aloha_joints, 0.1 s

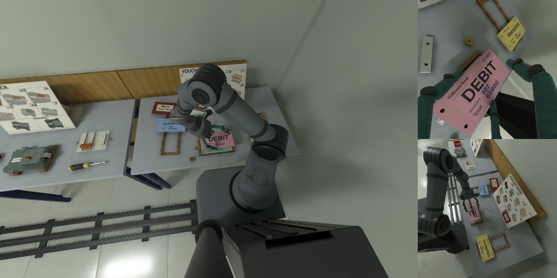R joints 31 -90 48 108 -40 70 -123, 376 52 102, -1 -61 -79, 1 -79 61, 116. Torso joints 773. Base. Camera 4 161 808, 47 -6 -88, -13 -99 0
[0.535, -1.579, 0.844, 1.886, -0.696, 1.218, -2.154, 0.91, 0.773, 0.000, 0.000, 0.000]

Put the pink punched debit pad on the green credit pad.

[0.538, -1.582, 0.860, 1.883, -0.693, 1.200, -2.142, 0.82, 0.773, 0.000, 0.000, 0.000]
